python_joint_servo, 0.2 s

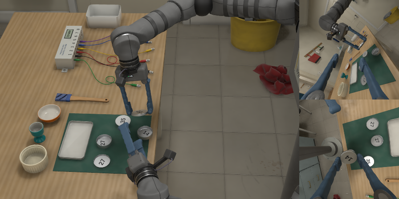R joints 80 28 -82 76 -116 104 -70, 586 -98 122, -14 24 -96, 99 -7 -16, 55. L joints 32 38 -36 92 -70 51 -154, 599 73 176, 32 -95 -8, -40 -6 -91, 74. Camera 455 1013 1238, 6 -72 -69, -100 -4 -4
right.servo_j([1.403, 0.482, -1.438, 1.332, -2.033, 1.816, -1.224])
right.gripper.move(0.055)
left.servo_j([0.553, 0.662, -0.636, 1.600, -1.224, 0.889, -2.692])
left.gripper.move(0.074)

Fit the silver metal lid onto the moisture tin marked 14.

right.servo_j([1.476, 0.413, -1.566, 1.364, -2.152, 1.878, -1.154])
right.gripper.move(0.046)
left.servo_j([0.538, 0.688, -0.613, 1.596, -1.202, 0.922, -2.726])
